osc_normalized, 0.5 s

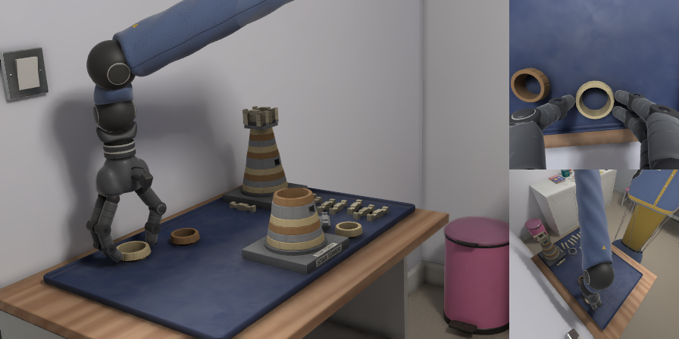R 921 102 36, 0 -1 -100, 20 98 -1, 67, tips 0 -45 177, 15 45 178, -15 44 178. Base. Camera -23 945 515, 58 -77 -27, -81 -58 -7

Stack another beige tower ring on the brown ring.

[-0.002, -0.003, -0.006, 0.000, 0.000, 0.000, 0.39, 0.000, 0.072, -0.006, 0.000, -0.053, -0.003, 0.000, -0.052, -0.003, 0.000, 0.000, 0.000]
